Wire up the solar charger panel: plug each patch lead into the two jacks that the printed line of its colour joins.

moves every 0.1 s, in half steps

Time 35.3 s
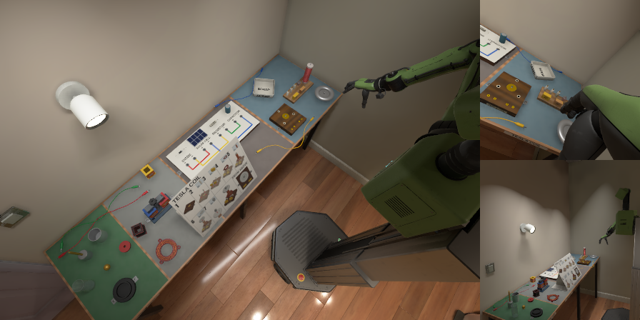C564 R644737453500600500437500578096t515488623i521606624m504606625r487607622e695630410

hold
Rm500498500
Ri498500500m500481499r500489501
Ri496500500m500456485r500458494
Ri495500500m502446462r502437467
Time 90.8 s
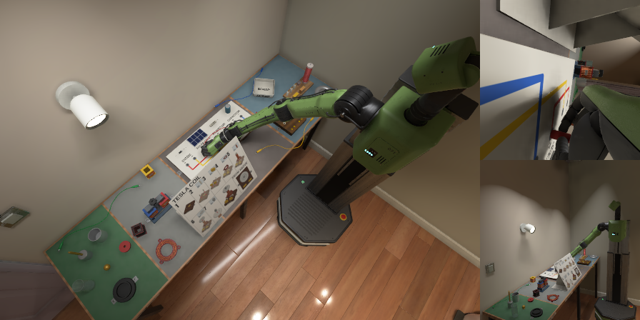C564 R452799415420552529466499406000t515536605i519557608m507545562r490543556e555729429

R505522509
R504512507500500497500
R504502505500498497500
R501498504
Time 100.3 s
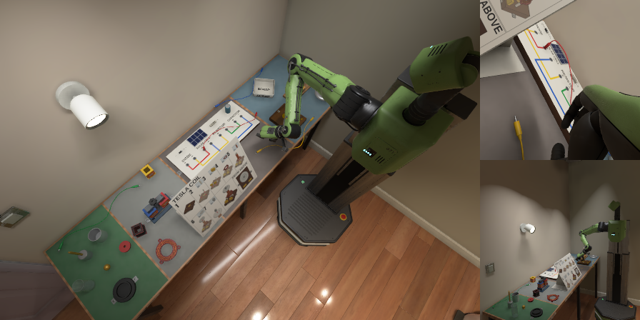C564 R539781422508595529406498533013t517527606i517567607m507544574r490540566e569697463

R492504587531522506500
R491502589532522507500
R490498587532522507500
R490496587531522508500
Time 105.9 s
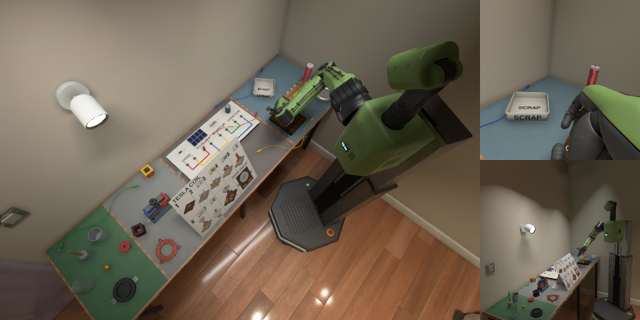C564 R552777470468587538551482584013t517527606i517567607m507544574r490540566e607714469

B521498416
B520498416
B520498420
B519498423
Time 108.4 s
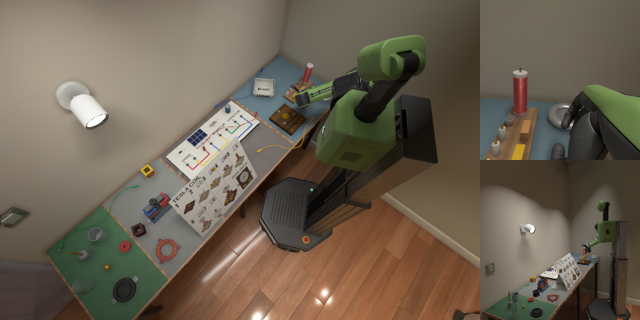C564 R597777493491587548586482548013t517527606i517567607m507544574r490540566e646714464

E649509
E635509
E609507
E574505
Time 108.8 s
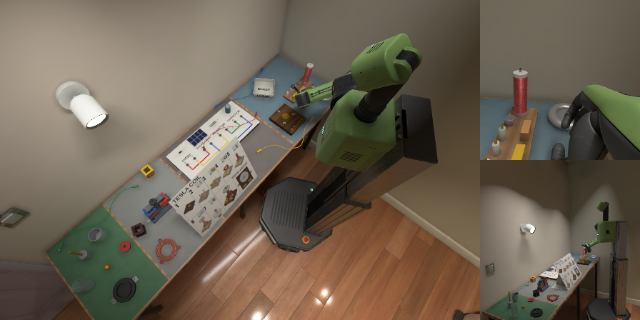C564 R597777493491587548586482548013t517527606i517567607m507544574r490540566e646714464

hold
hold
hold
hold
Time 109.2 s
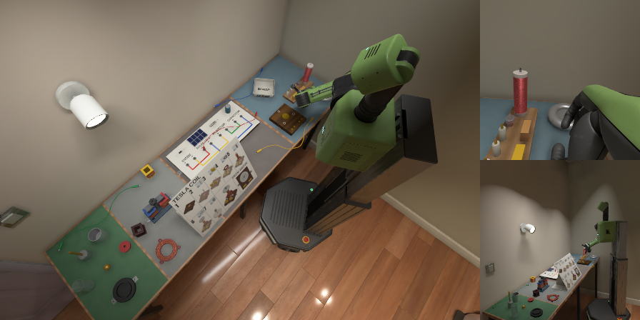C564 R597777493491587548586482548013t517527606i517567607m507544574r490540566e646714464

hold
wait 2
R485504506500504504500
R468508512502510511500
R452510517502514515500
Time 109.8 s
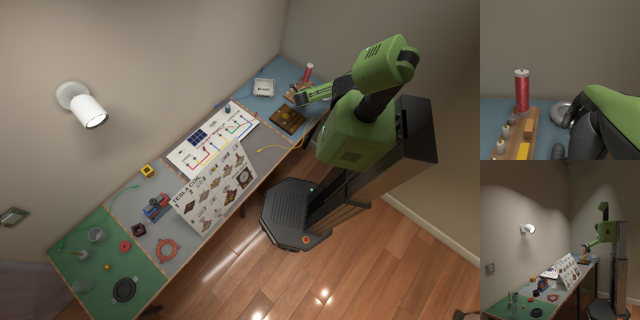C564 R594778494489586549588485545013t517527606i517567607m507544574r490540566e644717463

R447510520502516515500
R444512519502516515500
R441512518500516516500
R441512518500516516500
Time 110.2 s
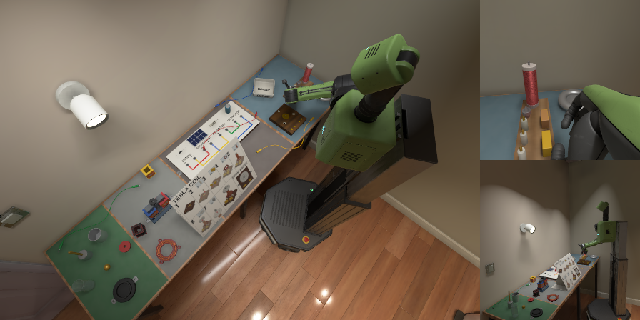C564 R582780498486585551594495535013t517527606i517567607m507544574r490540566e635726461

R442512516500516516500
R442514516497518515500
R441514514496518514500
R443514513495518512500
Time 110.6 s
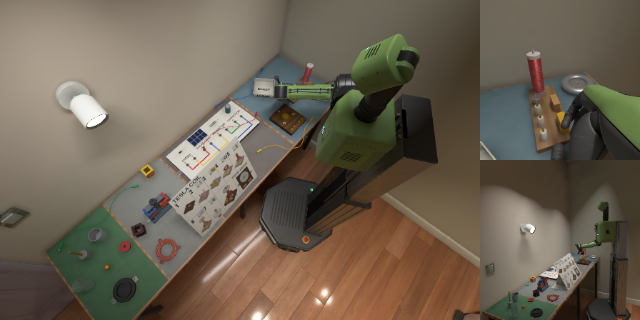C564 R570783502483584552597505522013t517527606i517567607m507544574r490540566e623733458

R444516512494518510500
R448518510493518509500
R447520508492518507500
R449520504491518505500
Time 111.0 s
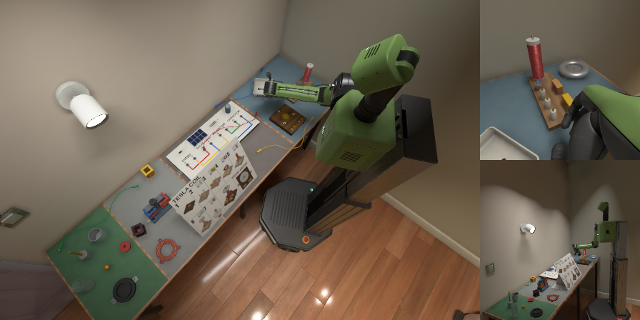C564 R559787504485585550599512509013t517527606i517567607m507544574r490540566e609738456

R450522502489518504500
R451522499488518503500
R454522497487518501500
R456522493486518499500
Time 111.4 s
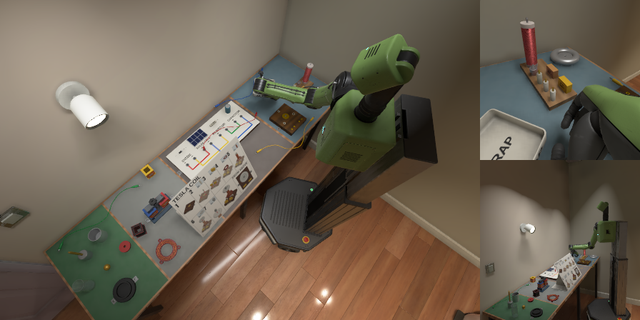C564 R549792504490589544599514495013t517527606i517567607m507544574r490540566e593739454

R459520489485516497500
R460518484485514497500
R462516483485514495500
R466512481485514495500
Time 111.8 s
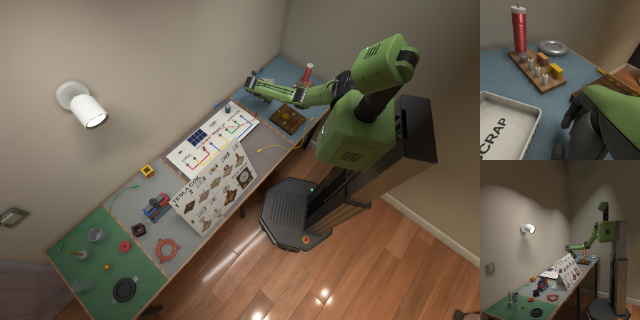C564 R541796501497594535598510482013t517527606i517567607m507544574r490540566e579737452

R466510478485512495500
R468508473484512493500
R470504469484510493500
R473502465483508491500
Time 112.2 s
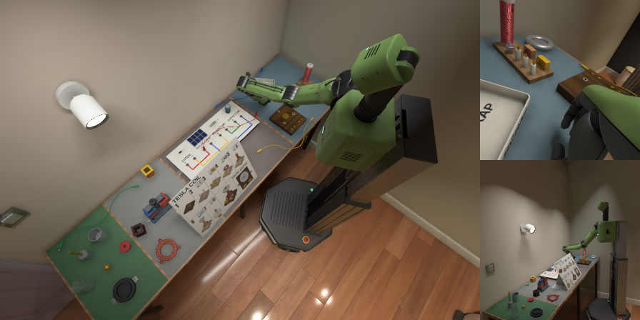C564 R536798496503597526596504474013t517527606i517567607m507544574r490540566e565732451

R475502461483508491500
R474500455482508490500
R475498450482506490500
R479498445482504490500
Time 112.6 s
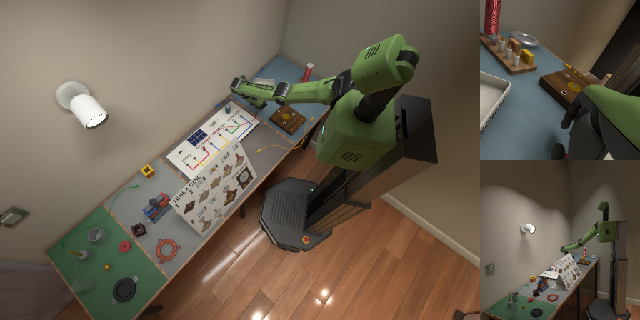C564 R530798485512599512595492468013t517527606i517567607m507544574r490540566e554725449

R485498446482502490500
R488496452485500490500
R489496462489500493500
R493498476
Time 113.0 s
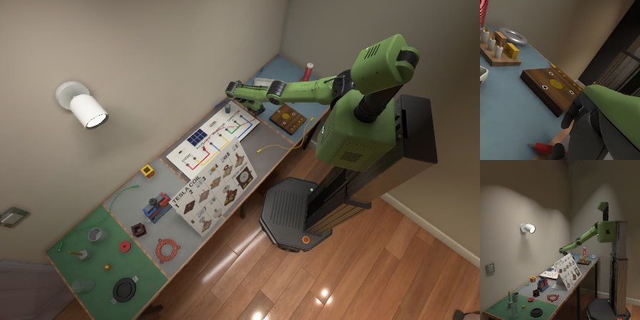C564 R528797476518598502594484469013t517527606i517567607m507544574r490540566e546720446

hold
hold
hold
R502506503501500502500
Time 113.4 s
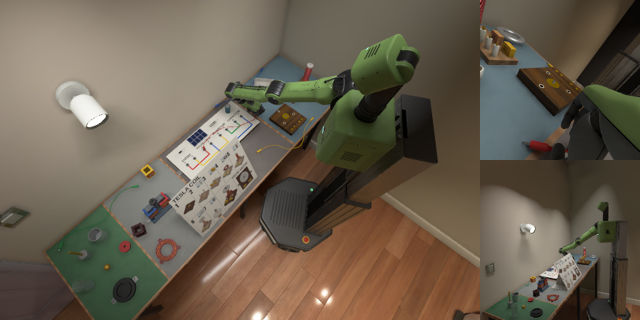C564 R527797474519598501593482469013t517527606i517567607m507544574r490540566e545719445

R503512505502502503500
R503516505503502505500
R501516506503502505500
R504516507503502505500
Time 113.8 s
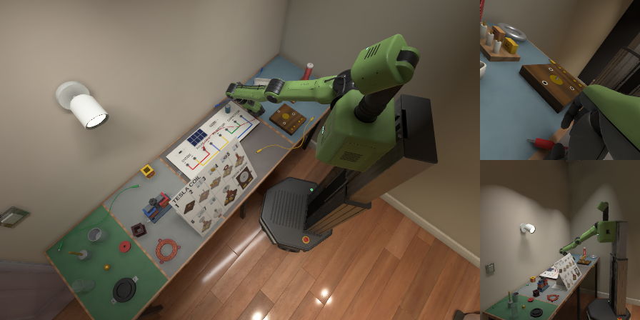C564 R528800475516599502593485468013t517527606i517567607m507544574r490540566e544717446

R504516507503504505500
R505516504505504504500
R505518504505502504500
R505520504504500507500
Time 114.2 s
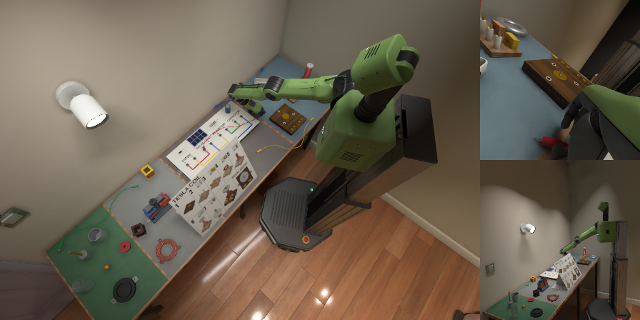C564 R529804476513599505593489465013t517527606i517567607m507544574r490540566e543715447

R504520502504500507500
R501518502503498505500
R503516501502498503500
hold
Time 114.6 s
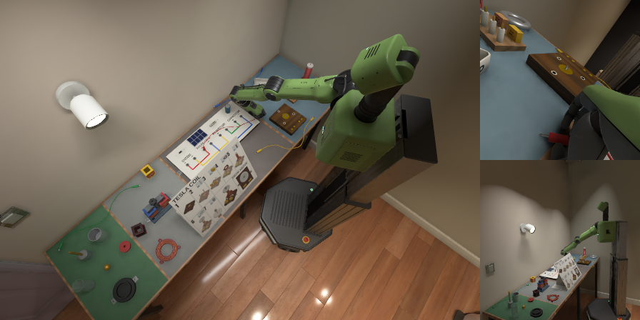C564 R529808477509599507594494466013t517527606i517567607m507544574r490540566e543715447

R498502501
hold
hold
hold
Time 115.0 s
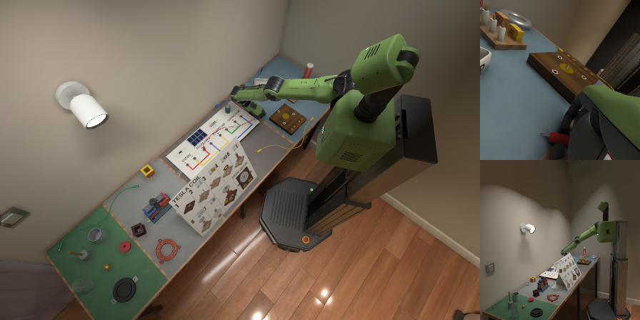C564 R529808477509599507594494466013t517527606i517567607m507544574r490540566e543715447

Rt501504500i501496500
Rt501505500
Ri500495500
Ri500496500
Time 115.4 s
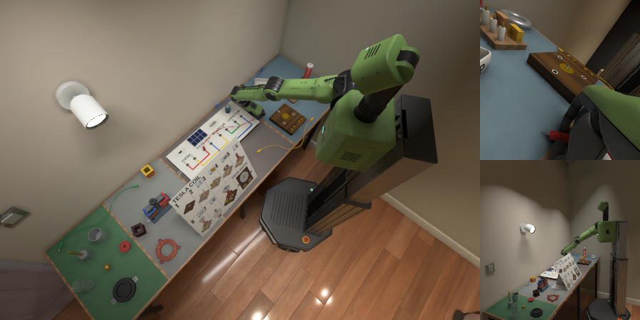C564 R529808477509599507594494466006t518531606i518562607m507544574r490540566e543715447

Rt500502500i500495500
Rt500502500i501495500
Rt500503500i501495500
Rt500502500i501495500
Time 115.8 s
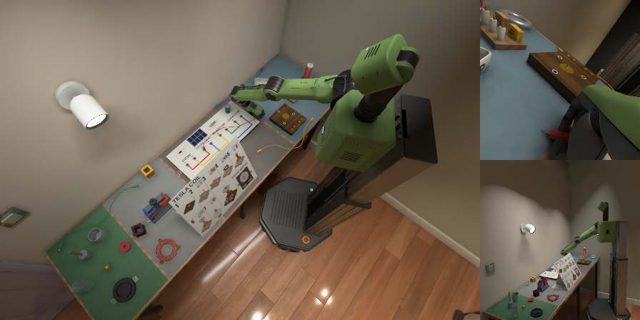C564 R529808477509599507594494466002t518533607i519557608m507544574r490540566e543715447

Rt500506497i501493497m500500499r500500499
R500500500t502515492i503486491m500500497r500500497
Rt503522487i504481486
Rm500500497r500500497
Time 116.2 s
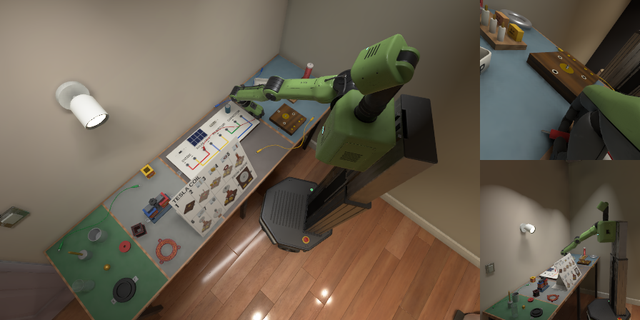C564 R529808477509599507594494466000t518535606i519555607m507544571r490540563e543715447

Rm500500497r500500497
Rm500500497r500500497
Rm500500497r500500497
R500498500
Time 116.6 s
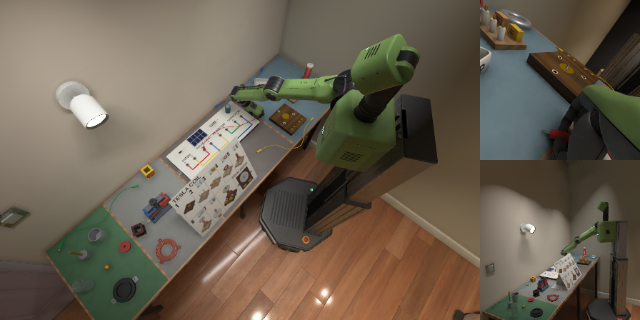C564 R529808477509599507594494466000t518536606i519555607m507544567r490541560e543715447

R497494499499500498500m500500497r500501497
R497486499498500497500
R495478499496498493500m500500497r500501498
R492468498495498491500
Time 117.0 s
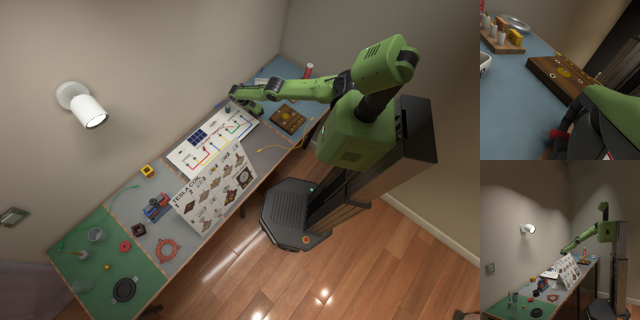C564 R528804477512599505594491467000t518536606i519555607m507544564r490542557e543716447

R490462499493496492500m500501498r500501499
R488458507492492495500
R481460523491486505500
R477468537492478514500
